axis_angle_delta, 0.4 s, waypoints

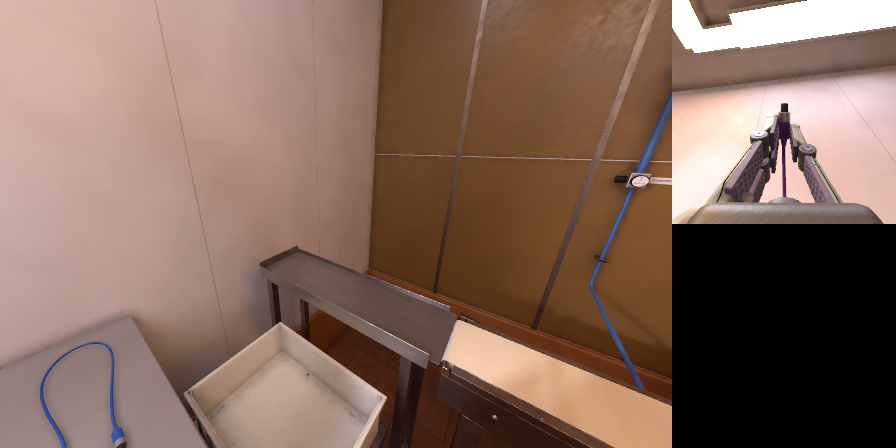R 573 264 1739, 33 24 91, 60 -80 -1, 13. Base. Head -22 19. Camera 242 -35 1354, 87 -36 -33, -38 -92 0

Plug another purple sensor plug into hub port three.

position: 0.0 0.0 0.0; rotation: -0.97 0.17 -0.15 0.7; gripper: 0.0
base: 0.0 0.0 0.0
